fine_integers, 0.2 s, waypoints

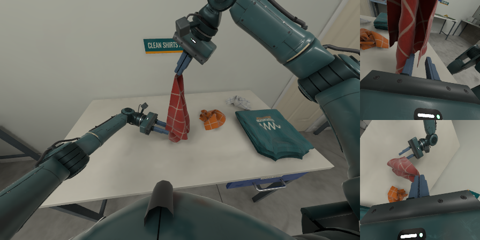R 521 -57 1227, 28 42 -86, 49 71 51, 2. L 520 4 942, -34 -91 -24, -94 35 0, 28. Base. Head -7 43. Camera 112 -10 1381, 73 -9 -68, -12 -99 0
52148,-5670,122742,8589,27678,7547,187,51950,371,94178,10836,-15605,8458,2839,0,0,0,-1188,7496

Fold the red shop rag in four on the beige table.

52146,-5673,122752,8573,27681,7543,18,51953,380,94180,10840,-15604,8462,1439,1,-15,0,-1204,7502
